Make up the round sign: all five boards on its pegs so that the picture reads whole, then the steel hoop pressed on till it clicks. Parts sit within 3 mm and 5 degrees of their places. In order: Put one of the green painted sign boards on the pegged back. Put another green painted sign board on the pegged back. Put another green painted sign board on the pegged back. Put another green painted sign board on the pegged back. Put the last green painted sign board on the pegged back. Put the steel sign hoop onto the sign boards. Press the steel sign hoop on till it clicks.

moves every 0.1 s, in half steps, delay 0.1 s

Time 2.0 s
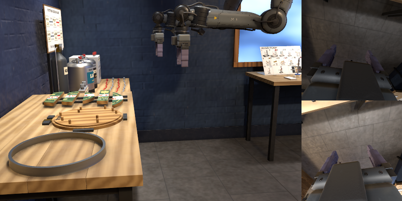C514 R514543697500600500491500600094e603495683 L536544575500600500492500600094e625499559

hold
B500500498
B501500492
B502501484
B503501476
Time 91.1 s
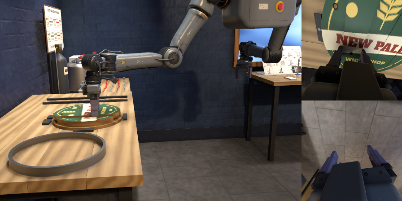C514 R667593778500600500593500536094e678544688 L442591554500600499492501600056e523536590

hold
hold
hold
hold
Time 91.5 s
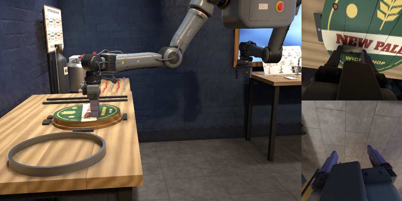C514 R667593778500600500593500536094e678544688 L442591554500600499492501600069e523536590

L502498500
L502484500
L500470500
L500468500
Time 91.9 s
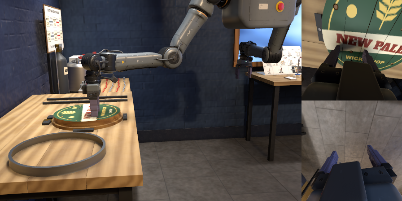C514 R667593778500600500593500536094e678544688 L442590554500600499492501600072e523536590

L500472500
L500484500502500500500
hold
hold
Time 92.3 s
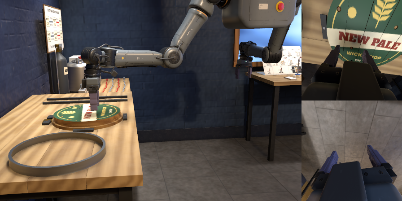C514 R667593778500600500593500536094e678544688 L442584554500600500492500600072e524536589

hold
B499501503
B495503514
B490504528
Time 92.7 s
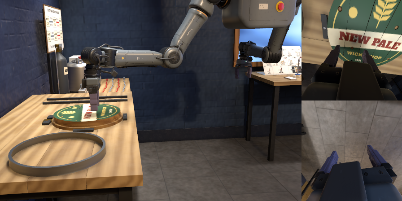C514 R665593778500600500593500537094e678544688 L442584552500600500491500600072e524536588

B485505542
B481506554
B478508563
B476510568
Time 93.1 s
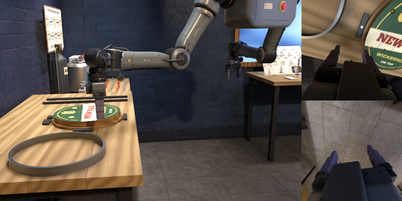C514 R643593774500600500587500550094e670544687 L454584519500600500477500597072e529536569

B476512570
B476512569
B478511565
B480510558
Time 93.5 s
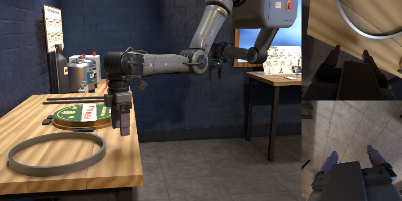C514 R610593761500600500574500567094e655544683 L480584471500600500457500590072e542536537

B484509548
B488507536
B493504522
B497502510
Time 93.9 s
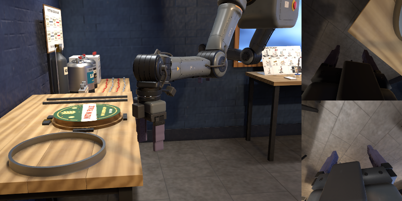C514 R590593749500600500564500577094e644544677 L501584444500600500445500583072e555536516

B498503509
B496507521
B493512537
B490517550
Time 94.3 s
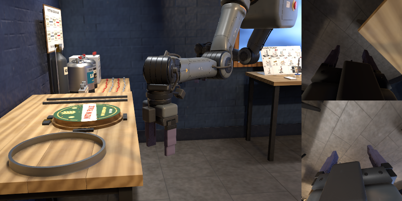C514 R582592745500600500560500580094e641544675 L509585436500600500440500580072e559536510

B487520560
B485522567
B484523570
B485523570
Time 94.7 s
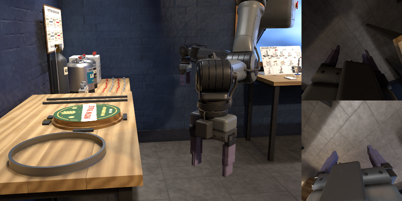C514 R554593721500600500544500590094e625544665 L541584404500600500426500568072e575536488

B486521566
B487519560
B489517551
B492513539
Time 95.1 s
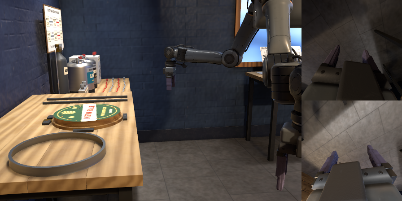C514 R530593691500600500525500597094e610544650 L580584378500600500414500552072e597536467

B495508525
B498503511
hold
hold
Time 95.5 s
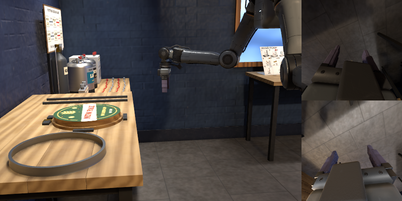C514 R523593681500600500519500598094e605544643 L594584371500600500411500546072e607536459

hold
hold
hold
hold
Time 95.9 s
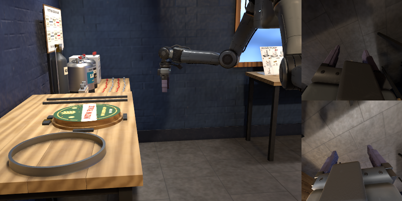C514 R523593681500600500519500598094e605544644 L593584372500600500411500546072e607536460

R500500500500500500460 L468494515492498504464
R500500500500500500460 L435488532486496506500
R498498504500500500460 L417488545486496508500
L411488547486496508500
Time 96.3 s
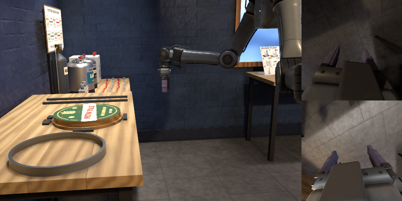C514 R523593681500600500519500598088e605544644 L584582376497600493410501544067e606539465

R500500498500500500460 L409486547486496508500
R500500498500500500460 L411484547490496508500
R500500500500500500460 L410486551494496508500
R500500500500500500462 L408486553496496508500
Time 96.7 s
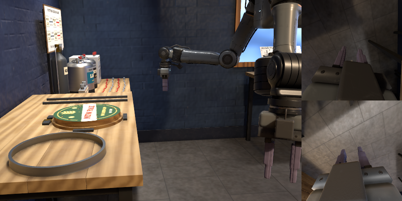C514 R523593681500600500519500598031e605544644 L564579387492598483409500541036e603544475

L408486553498496506500
L410488555498496506500
L412488555500496506500
L412488557504496506500
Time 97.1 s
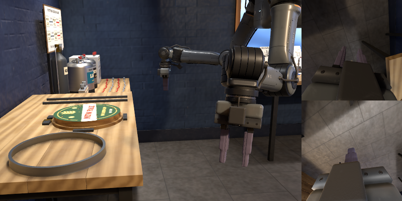C514 R523593681500600500519500598000e605544644 L543576400488597480408496538036e601545478

L412486557504498506500
L412486557504498504500
L414488559506496502500
L414488559506496502500
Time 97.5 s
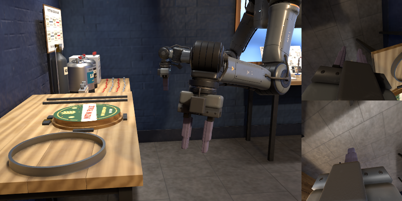C514 R523593681500600500519500598000e605544644 L524573413486597483407493536036e595544478

L414488561506496500500
L416488561506496500500
L418488562506496498500
L418490564508496496500
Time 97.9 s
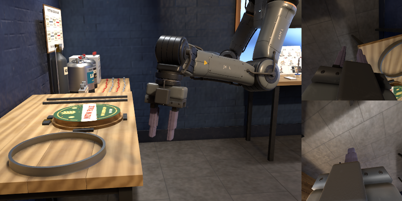C514 R523593681500600500519500598000e605544644 L505571427486598487406491532036e586541478

L416488563508496496500
R500500500 L418488564508496496500
L420488566508496494500
L420488566508496494500
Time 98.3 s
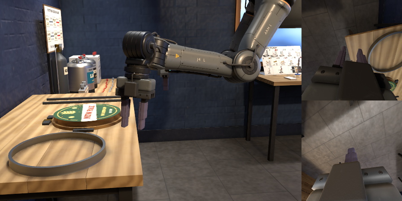C514 R523593681500600500519500598000e605544644 L487568441491599492404493528036e571534479

L418488566508496494500
L420488566508496492500
L426488564506496492500
L436490556506498492500
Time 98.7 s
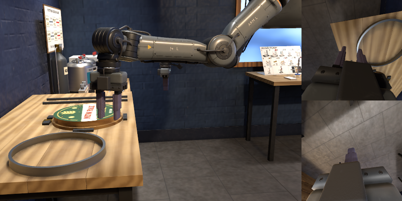C514 R523593681500600500519500598000e605544644 L469566456497600498403498524036e554522486

L463494533504498496500
L488496510
L502502500
hold
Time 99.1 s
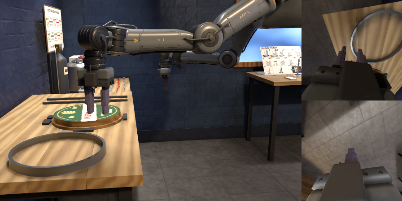C514 R523593681500600500519500598000e605544644 L462564462500600500403500523036e545513491

hold
hold
R500504500 L500504500
R500516500e500516500 L500516500e496510502
